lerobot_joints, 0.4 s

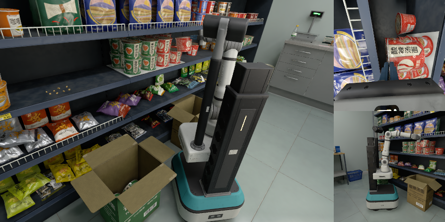R joints 11 3 98 87 48 -6, 653 56 1071, 77 61 -17, -13 -10 -99, 3. Torso joints 176. Base. Camera -870 520 1330, 84 -17 -52, -16 -98 8
{"j1.pos": 10.8, "j2.pos": 2.8, "j3.pos": 98.3, "j4.pos": 86.9, "j5.pos": 48.2, "j6.pos": -6.3, "grip.pos": 3, "t1.pos": 176.0, "forward.pos": 0.0, "left.pos": 0.0, "turn_left.pos": 0.0}

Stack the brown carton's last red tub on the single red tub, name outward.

{"j1.pos": 9.9, "j2.pos": 2.3, "j3.pos": 105.6, "j4.pos": 103.7, "j5.pos": 47.2, "j6.pos": -22.5, "grip.pos": 0, "t1.pos": 176.1, "forward.pos": 0.1, "left.pos": 0.0, "turn_left.pos": 0.0}
